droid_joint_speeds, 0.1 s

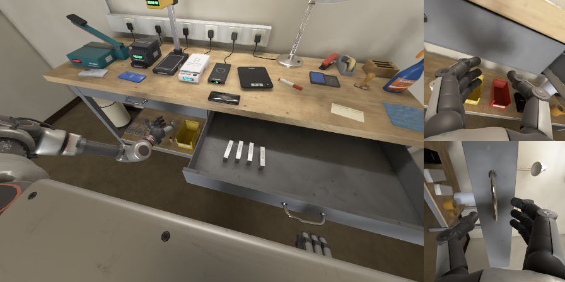R joints -19 59 -84 120 -103 -96 119, 203 -266 51, 100 -3 0, 0 0 100, 59, tips 0 -39 145, 23 37 147, 0 38 147, -23 37 147. L joints 64 67 -122 101 -59 -57 -110, 592 384 32, 98 -6 -16, -2 -97 25, 47, tips 0 33 145, 23 -33 147, 0 -32 147, -23 -32 147. Torso joints 616. Camera 122 17 590, 58 14 -80, 23 -97 0

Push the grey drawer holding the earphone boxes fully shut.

done
